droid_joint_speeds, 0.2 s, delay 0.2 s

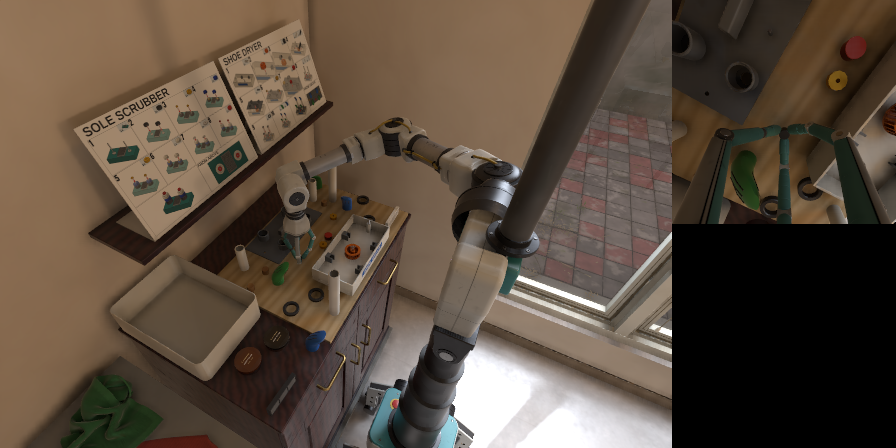R joints 79 39 -95 87 -98 77 49, 538 -138 48, 0 0 -100, -100 0 0, 11, tips 0 -11 199, 11 6 199, -10 6 199. Torso joints 496. Base. Camera 44 551 1019, 33 -64 -69, -89 -46 0

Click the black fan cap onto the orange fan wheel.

[0.07, 0.59, 0.03, 0.70, 0.01, 0.11, 0.10, 1.00, 0.000, 0.000, 0.000, 0.000, 0.000, 0.000, 0.000, 0.000, 0.000, 0.000, 0.000, 0.000, 0.00]
